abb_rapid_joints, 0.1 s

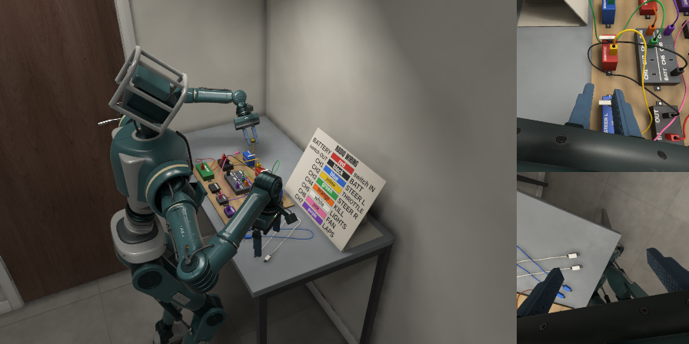R joints 113 102 -90 129 -78 111 -97, 259 -417 205, -1 1 -100, -81 -58 0, 110. L joints 87 57 -93 80 130 -71 90, 517 243 128, 0 -67 -74, -97 17 -15, 25. Torso joints 396. Base. Camera -169 -1259 1109, 35 74 -57, 90 -43 -1
T_ROB_R: MoveAbsJ [113.3,102.3,-89.7,129.2,-78.3,111.0,-96.6], vmax, fine, tool0;
T_ROB_R: g_MoveTo 110.0;
T_ROB_L: MoveAbsJ [87.0,57.4,-92.6,79.8,130.4,-71.2,90.2], vmax, fine, tool0;
T_ROB_L: g_MoveTo 24.7;
Set_torso [395.7];
Set_base [0.0,0.0,0.0];

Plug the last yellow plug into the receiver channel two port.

T_ROB_R: MoveAbsJ [113.5,102.1,-89.2,129.0,-77.8,111.6,-96.5], vmax, fine, tool0;
T_ROB_L: MoveAbsJ [95.4,55.7,-98.6,78.5,119.0,-74.3,85.2], vmax, fine, tool0;
Set_torso [392.3];
Set_base [-0.1,0.0,0.0];
